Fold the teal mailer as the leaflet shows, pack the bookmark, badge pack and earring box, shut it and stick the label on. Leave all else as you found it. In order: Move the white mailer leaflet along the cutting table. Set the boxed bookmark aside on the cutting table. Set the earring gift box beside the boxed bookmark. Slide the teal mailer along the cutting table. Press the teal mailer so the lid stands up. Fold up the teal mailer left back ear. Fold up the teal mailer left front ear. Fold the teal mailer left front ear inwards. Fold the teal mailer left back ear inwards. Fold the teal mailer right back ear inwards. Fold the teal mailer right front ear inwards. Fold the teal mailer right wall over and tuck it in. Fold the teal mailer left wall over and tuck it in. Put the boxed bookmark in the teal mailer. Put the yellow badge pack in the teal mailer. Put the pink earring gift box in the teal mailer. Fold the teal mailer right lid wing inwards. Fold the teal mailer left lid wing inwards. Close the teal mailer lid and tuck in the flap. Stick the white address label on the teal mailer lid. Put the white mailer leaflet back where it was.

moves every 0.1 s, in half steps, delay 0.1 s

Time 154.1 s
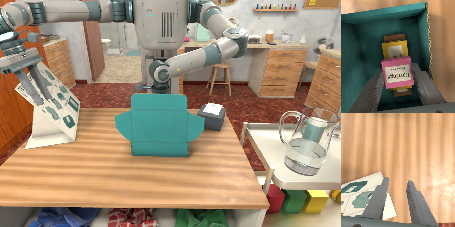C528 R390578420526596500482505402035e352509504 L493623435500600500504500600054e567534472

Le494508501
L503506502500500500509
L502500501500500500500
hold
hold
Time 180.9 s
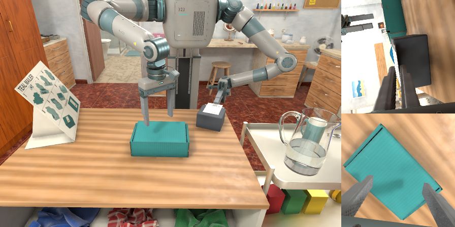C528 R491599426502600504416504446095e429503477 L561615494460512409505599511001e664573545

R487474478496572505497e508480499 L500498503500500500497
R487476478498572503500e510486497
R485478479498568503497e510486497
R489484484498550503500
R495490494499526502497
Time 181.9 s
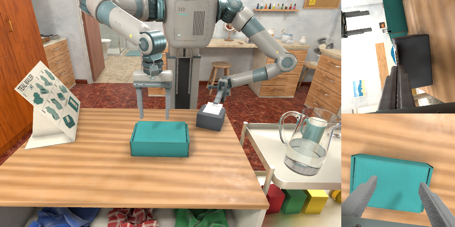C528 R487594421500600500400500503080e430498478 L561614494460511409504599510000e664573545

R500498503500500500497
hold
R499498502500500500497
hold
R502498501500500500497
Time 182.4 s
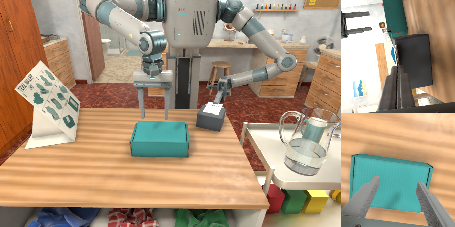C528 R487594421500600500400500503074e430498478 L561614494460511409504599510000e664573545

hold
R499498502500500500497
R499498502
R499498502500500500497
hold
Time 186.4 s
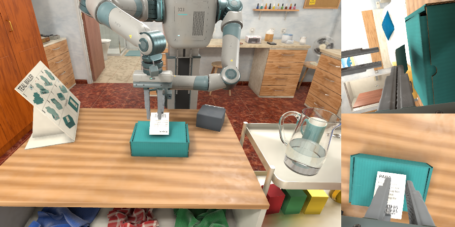C528 R487594421500600501400500503029e430498477 L490602442497517402501599517000e578585513

L494500495500500500500e490496497
L502498501
hold
hold
L502498501
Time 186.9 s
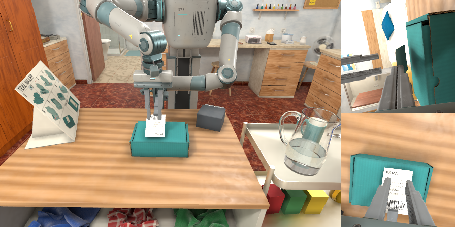C528 R487594421500600501400500503029e430498477 L488603441498517402500599517000e574584513

hold
L506498502
hold
hold
hold
hold
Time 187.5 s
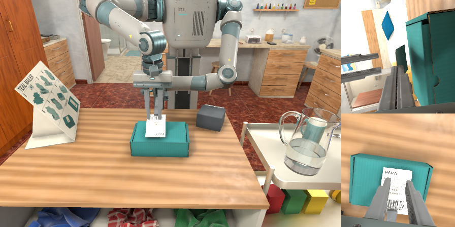C528 R487594421500600501400500503029e430498477 L488603441498517402500599517000e574584513

R503506502 L502510504
R504518501 L501524506
R504536501 L501534508
R504550501 L501536508
R503560502e512538494 L500534510
R503562502e515536493 L501530508
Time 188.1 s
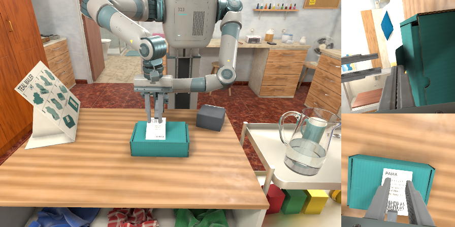C528 R487599420500600501400500503029e431501477 L488608442498517402500599517000e574586515

R500560503 L501524508
R500554503 L502520507
R500546503
R502538501 L502506504
R502530501
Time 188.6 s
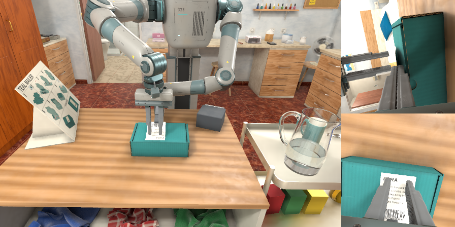C528 R487612420500600501400500503029e434509476 L488613443498517401500599517000e573588517

R502524501 L502500504500500500512
R500514503 L502498504
L502496507
R502504504 L503496522
L503496540
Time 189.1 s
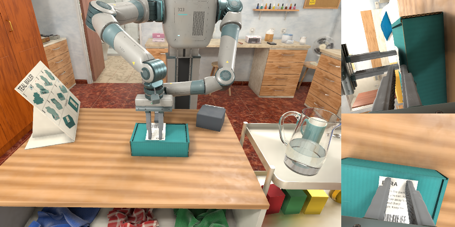C528 R487616420500600500400500503029e434512475 L488613443498516401500599516012e573588517

L504498555e506512512
L504502555
L502512541
L502522521
L500524503
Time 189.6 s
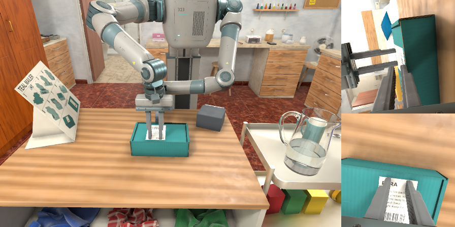C528 R488616420500600500400500503029e434512475 L488613451498516401500599516011e574590519

L500522493
R502504511 L500520490
R501504523
R503506537
R502506548e482494507
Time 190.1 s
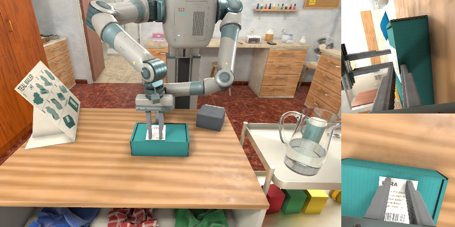C528 R488616421500600500400500503029e434511476 L488616450498517401501599517012e573591520

R501506556e482490507
R502506558
R503506560
R503506560
R503506560
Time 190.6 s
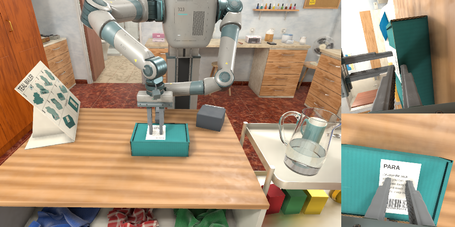C528 R488616430500600499400500503029e429508477 L488616450498517401501599517012e573590520

R502506558
R501506556
R501506553
R501506546
R502504538e496500502
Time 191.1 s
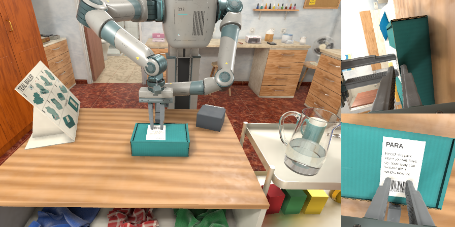C528 R488617440500600499400500503029e425507479 L488616450498517401501599517012e573590520

Re500500500
R501504516
hold
hold
hold
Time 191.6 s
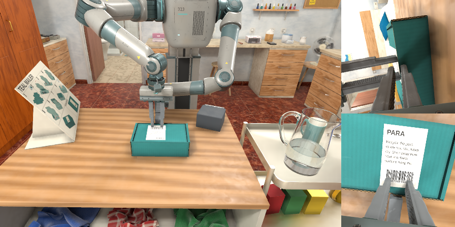C528 R488617444500600500400500503029e424507480 L488616450498517401501599517012e573590520

R501474506 L502494521
R498442506 L508490540
R486398505e471440519 L539476548
R471370509e456424530 L578460540e580504489
R461356513498498499500e441420543 L607450527500500500500e607494480
R455354514496498495500e430428555 L617448517e616486481
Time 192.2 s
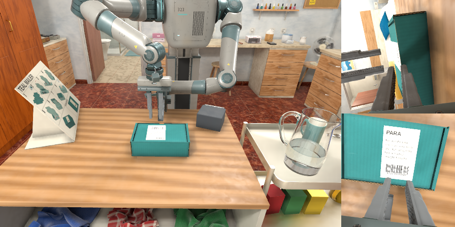C528 R486604445500600500400500503029e419499482 L493613456498517402501599517012e579592521

R445360517494496491500e416438570 L619448513e616484484
R434368519492496487500e404452583 L619448511500500500512e617482489
R417382525491494486500e392470599 L621446512e618478492
R401398529490494483500e387490613 L621446512498498499527e616474498
R386418533490494483500e383510625 L621446512497498500500e613470501
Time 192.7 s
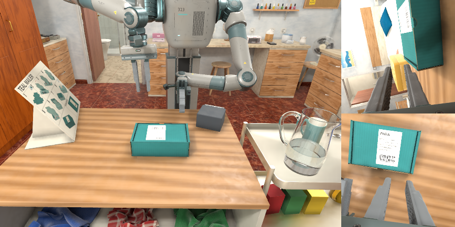C528 R473575448507600495400507500029e401486498 L518602459497518402501598518024e604589518

R375436535490494483500e389526634 L619446511497498500526e615464505
R367452536489494484500 L619448511e616460511
R363462538489494484500 L621448512500498500540e615456515
R362472540489496484500 L621448512500498500540e617452519
R360478538489496484503 L613450511500500500522e611450525
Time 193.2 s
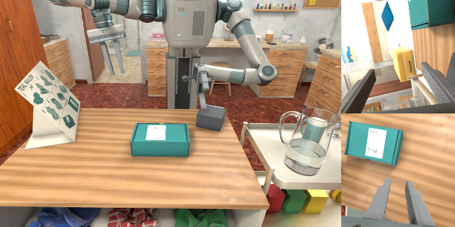C528 R447562455521597488402520494029e377491527 L543591462497518402501598518106e629581519

R360486538489496484500 L580464509e579462518
R360490538489494484500 L542480506
R358496537489494484500 L515494503
R358498537489494484500
R357500539489494484500
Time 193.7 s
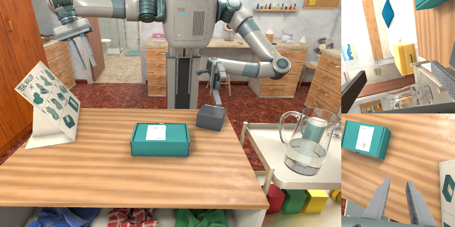C528 R417559462533592481406532488032e365505555 L558585463497518402501598518128e645574523

R359498540489494484500
R359498540489496484500
R360498538489496484500e499526539
R360500538491496486500e501524523
R360500538489494487500e500512507
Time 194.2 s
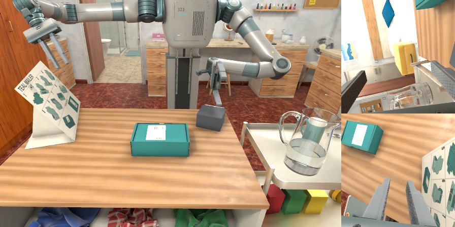C528 R386559470546586476411542482032e363514570 L558585463497518402501598518128e645574523

R359502540491494488500e502502494
R357502539492496491500
R356504538495498494500
R364508536
R404506526
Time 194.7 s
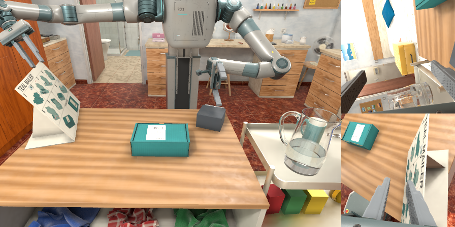C528 R355560478555579472416549476032e363514569 L558585463497518402501598518128e645574523

R451502513 L502498501
hold
hold
hold
hold
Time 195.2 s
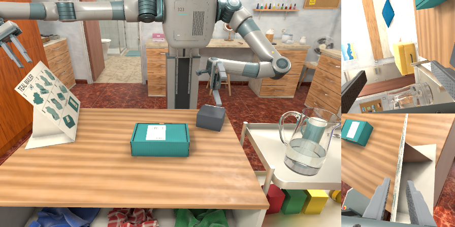C528 R343561481555579472416549476032e364510563 L558585463497518402501598518128e645574523

R520526490499498502500
R540552480500496500500
R549566477
R547562477500498500497
R543556482
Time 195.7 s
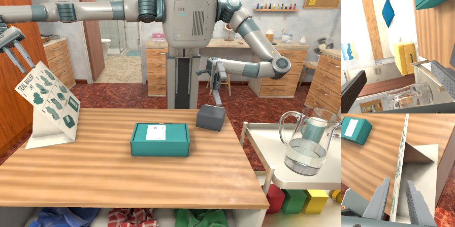C528 R347568478555579473417549474032e364511563 L558585463497518402501598518128e645574523

R539550484
R529534491
R515516496
hold
R503498502500500500471
